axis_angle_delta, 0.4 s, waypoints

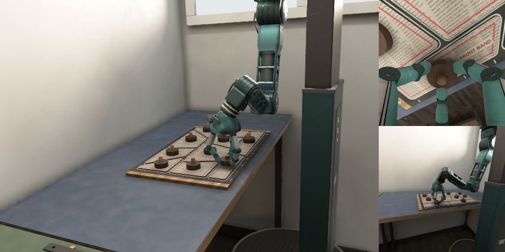R 112 380 862, 0 0 -100, -86 -50 0, 39, tips 0 -27 152, 24 14 152, -24 14 152. Base. Camera -350 1371 1287, 50 -82 -27, -86 -50 -6

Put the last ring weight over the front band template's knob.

position: 0.0 -0.1 -0.7; rotation: 0.92 -0.22 0.33 0.1; gripper: 2.4; thumb: 0.0 0.7 -0.2; index: -1.0 -0.4 -0.3; middle: 0.9 -0.5 -0.3
base: 0.0 0.0 0.0
